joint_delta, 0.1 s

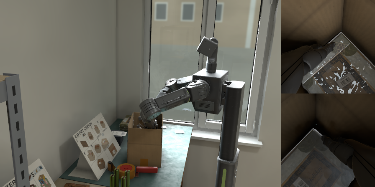R joints 75 1 -118 78 -106 55 -26, 438 102 884, -17 62 -76, 35 -68 -64, 30, tips 58 74 73, 27 112 89, 5 120 94, -18 113 90, -40 96 78. L joints 74 56 -122 116 -131 54 10, 388 217 884, 32 -56 -76, 23 -73 64, 30, tips 58 -74 73, 27 -112 89, 4 -121 94, -18 -114 89, -39 -95 78. Torso joints 865. Base. Camera -312 1693 1714, 43 -86 -26, -89 -45 2

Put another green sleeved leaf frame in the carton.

R505501502506502504502502t500500500i501503498m500504498r499503497l500502498 L505505501508503505499502t500500500i501497498m500497497r500497497l500497498 B500500500
